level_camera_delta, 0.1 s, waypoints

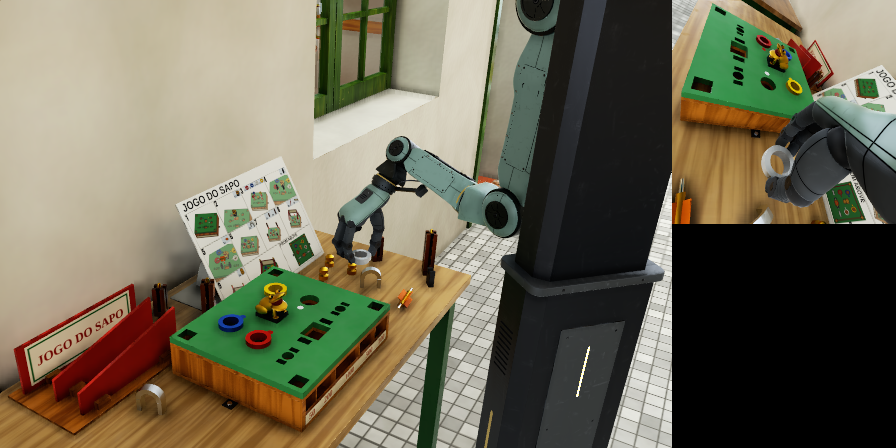R 87 726 1406, 2 100 1, -88 2 -47, 43, tips 19 24 149, 30 86 150, 8 85 150, -14 52 67. Base. Camera 857, 2 42 91, 100 -4 0

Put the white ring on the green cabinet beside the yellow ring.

R422501392500518501486t502526494i498486497m499488497r500500500 B500500500
